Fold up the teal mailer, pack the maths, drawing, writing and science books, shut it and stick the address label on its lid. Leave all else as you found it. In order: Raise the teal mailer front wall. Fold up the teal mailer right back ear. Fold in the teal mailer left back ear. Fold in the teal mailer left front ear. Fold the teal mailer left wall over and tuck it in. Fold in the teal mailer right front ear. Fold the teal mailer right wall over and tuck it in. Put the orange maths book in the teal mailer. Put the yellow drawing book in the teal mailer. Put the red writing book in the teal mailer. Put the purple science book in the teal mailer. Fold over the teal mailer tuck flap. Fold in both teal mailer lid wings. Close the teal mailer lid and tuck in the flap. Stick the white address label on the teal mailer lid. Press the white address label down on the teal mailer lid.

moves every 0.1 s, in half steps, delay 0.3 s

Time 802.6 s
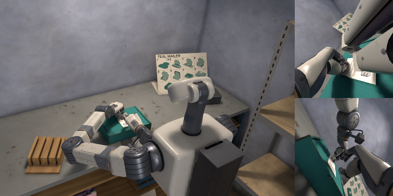C532 R495738559486556582434433535027t515525624i523567626m506567625r490540566l479539560e593759530 L481748587517590540464543418000t515452622i524449626m505452623r490457556l478458551e441714470

hold
hold
R497502505
hold
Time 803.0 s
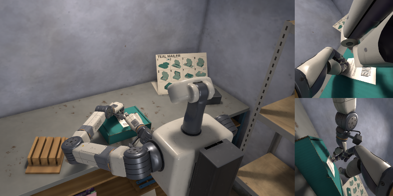C532 R496737559487556582434434535026t515526624i523567626m506567625r490540566l479539560e593759529 L481748587517590540464543418000t515452622i524449626m505452623r490457556l478458551e441714470

R497504505
hold
hold
R496502503
R496502503499500502500t500504500i500494500m500495500
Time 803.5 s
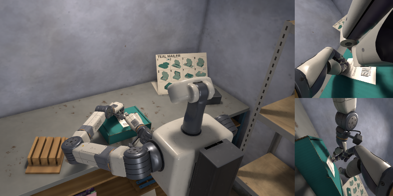C532 R496737559487556582434434535026t515526624i523567626m506567625r490540566l479539560e593759529 L481748587517590540464543418000t515452622i524449626m505452623r490457556l478458551e441714470

R496500509492504507500
R496500518483510512500t500504500i500494500m500495500
R495498524474514517500t500504500i500494500m500495500e475502493
R494498528470516521500t500504500i500494500m500495500
R494498528469516523500t500504500i500493499m500495500
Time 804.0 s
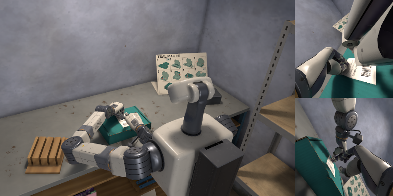C532 R495737560486558580437433538018t515529624i523562626m506563625r490540566l479539560e593759529 L481748587517590540464543418000t515452622i524449626m505452623r490457556l478458551e440714470

R493498530467516524500t500504500i500493499m500495500
R494498528467516522500t500504500m500495500
R492500532469516523500t500504500m500495500
R484512543475514519500t500504500i500499500m500496500
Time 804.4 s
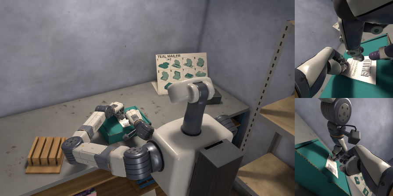C532 R494737564485571569451434557007t515534624i523554625m506557625r490540566l479539560e587759527 L481748587517590540464543418000t515452622i524449626m505452623r490457556l478458551e440714470

R477528558480510515500t500505500m500497500
R472544560488506507500t500505500
R475554548t500502499i500499500m500498499
R484552530t500506498i499496499m500496498r500500499l500501499
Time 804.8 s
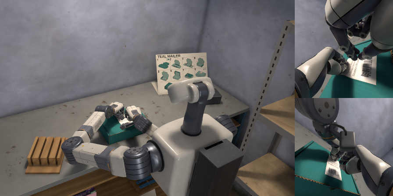C532 R492739571480580556467441573000t515539624i523551625m506551626r490540566l479539560e581759524 L481748587517590540464543418000t515452622i524449626m505452623r490457556l478458551e440714470

R494544513t501510496i499494498m499495497r500500497l501500497
R502526496t500504499i500498499m500498499l501501497
R508520488500500500500t501505498i499496498m499496498r500500497
R512516479t501506498i498493497m500494497r500500497l500500498
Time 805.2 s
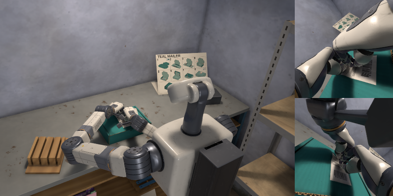C532 R488748579479582553469443576000t515542624i524550625m507550625r490540565l478539559e581758525 L481748587517590540464543418000t515452622i524449626m505452623r490457556l478458551e440714470

R517514468t500505498r500500497l500500498
R519512465m499494497r500500497l500500498
R519510465t500503498i497493498r500500497l501501498
R516510470l500501498
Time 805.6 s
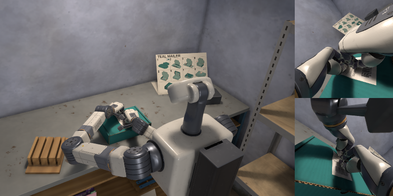C532 R490749576478581554470442576000t516548622i525552626m507551626r490540561l479539556e583760523 L481748587517590540464543418000t515452622i524449626m505452623r490457556l478458551e440714470

R514508476t499500500i498494498m500496498r500501498l500501498
R508510484t500499500m500496498r499502499l500501499
Rt500500501r499502500
Rt500502500i498494498l500500501
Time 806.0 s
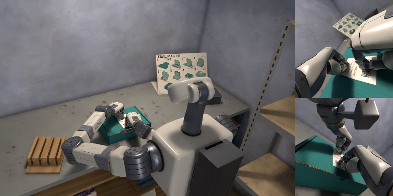C532 R494749569478581554470442576000t516547621i524552626m505551625r490540558l479541553e586762519 L481748587517590540464543418000t515452622i524449626m505452623r490457556l478458551e440714470

Rt500500501i498495498r500500501
Rt500501500i498494498
Rt500502499m500495497 L496518500
Rt500503499i497493497m500494497r500501499l500500499 L492516498
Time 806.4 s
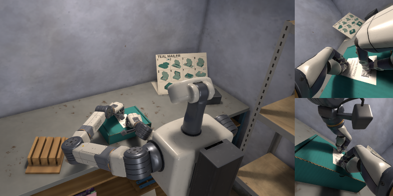C532 R495749567478581554470442576000t516548622i525552626m505551625r490542559l478541553e587763518 L481748587517590540464543418000t515452622i524449626m505452623r490457556l478458551e440714470

Rt501504499i497492497r500501498 L487514494
Rt500500501i498494498m500495498 L481514489
Rt500499500r500500501l501500500 L474514485
Rt500499500m500496498l501500501 L470514484
Rt500501499m500495497 L471514486
Rt500500501m500495498 L475514488
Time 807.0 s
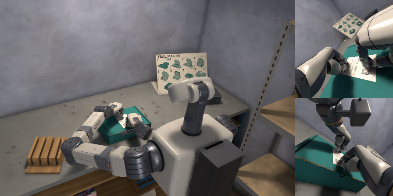C532 R495749567478581554470442576000t516548622i525553626m506551626r490543557l478541552e587763518 L480748585517590540463543418000t515452622i524449626m505451624r490457556l478458551e440714469

L478514490e493496488
Rm500496498r500499501 L484514492
Rt500500499r500499500 L488514497t502491497i498509497m501506497r499499499l500500499
Rt500501499m500495497 L492514498t501500500i499504499m501502499r499499498l500499498
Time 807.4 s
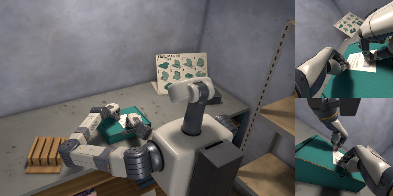C532 R495749567478581554470442576000t516548622i525552626m506551626r490542559l479541553e587763518 L476748583517590540463543418000t515452622i524449626m505451624r490457556l478458551e438714466

Rt500503499i497493497m500494497r500501499 Lt499504501i500502499m501500500r499500500l501500500
Rt500501500r500501498l500500499 Lt500497498i498506497m500504498r500501502l501501502
Rt500500501i498494498m499496498r500500499 Lt501490495i497510496m499508496
R498504504t500499500i499495498m499496498r500500501l501500500 L496510500t501488495i496510496
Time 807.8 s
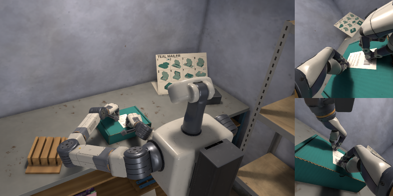C532 R495749567478581554470442576000t516548622i525552626m506551626r490541559l479541553e587763518 L474748582517590540464543417000t516453622i525448626m506450625r489456555l478457550e437713465

R498480504t499489502i500504500m500506500l500500502 L496486500t500501500i499500499m501497499r500500502l500500501
R502450505t499469504i501522502m501523502r500500504l501499504 L493458497t500526504i500478502m501481502r500501504l501501504
R517420515t500463503i501535500m500534501r500499503l500499503 L488426479502496501500t500541504i501464501m501464502r500502508l501502506
R540410528t500466500i500530499m500532499r500499503l501498504 L482418454502494501500t499540502i499467500
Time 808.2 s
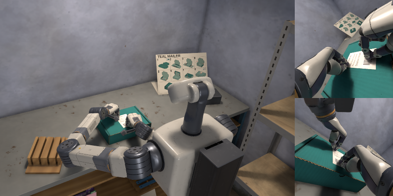C532 R495749567478582554470442576000t516547622i524553626m506551626r490542558l479541553e587763518 L475748582517590539464543417000t515452621i524450625m504450624r490457557l478459552e437713465

R559418543i498518498r500500502 L474428428504490500500i498480498m500478499l500501504
R570430553r500500502 L467442416504488497500t500510499r500500502
R572438558i499502499r500500502l500500502 L463452410505488498500e465472400
R568442554e536474559 L463454410505488498500i500499500
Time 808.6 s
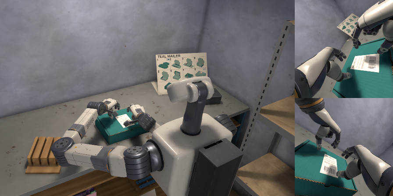C532 R499735571478582553470442576063t515508625i525587626m506587626r490541562l479539557e583760522 L472735576515590540466543416061t515491625i525414626m506417626r490459565l479461558e433708460

R558450545r500500502 L465456411504488500500
R544462534r500499501 L468458417503488499500
R525482518r500499501 L475466431503492499500
R507492508 L478476448501494498500
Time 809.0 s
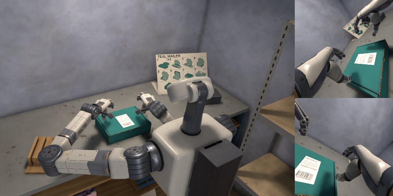C532 R513722582478582553469442576073t515503624i523590625m506591625r490541565l479539559e589757532 L464725559512588545474547416073t515497625i523410626m506410625r490459566l478461559e427702442

L489488473
hold
L500500500500500500500
hold
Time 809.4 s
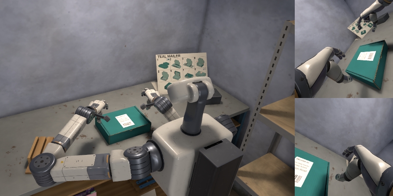C532 R517719585478582553470442576073t515502624i523590625m506591625r490540566l479539560e592754537 L459719546510588547479548415073t515497625i524409626m506410625r490459566l478461559e425698426

hold
L500500500
hold
hold
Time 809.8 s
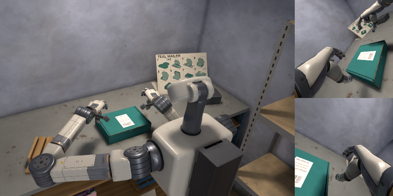C532 R517719585479582553470442576073t515502624i523590625m506591625r490540566l479539560e592754537 L459719546510588547479548415073t515497625i524409626m506410625r490459566l478461559e425698425

R503500499 L501500503
R504500497
hold
hold
hold
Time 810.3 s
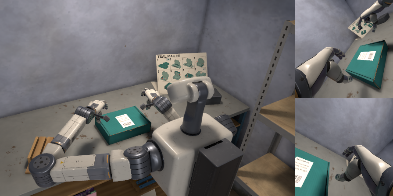C532 R517719585479582553470442576073t515502624i523590625m506591625r490540566l479539560e592754537 L459719546510588547479548415073t515497625i524409626m506410625r490459566l478461559e425698425

hold
hold
hold
hold
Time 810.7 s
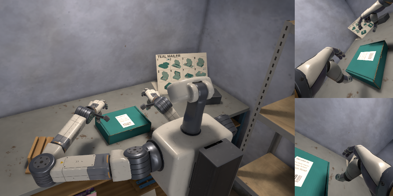C532 R518719585479582553470442576073t515502624i523590625m506591625r490540566l479539560e592754537 L459719546510588547479548415073t515497625i524409626m506410625r490459566l478461559e425698425

hold
hold
hold
hold
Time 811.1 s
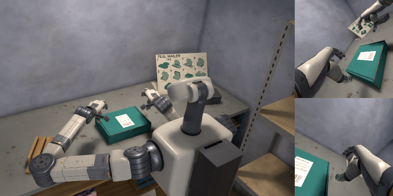C532 R518719585479582553470442576073t515502624i523590625m506591625r490540566l479539560e592754537 L459719546510588547479548415073t515497625i524409626m506410625r490459566l478461559e425698425

done
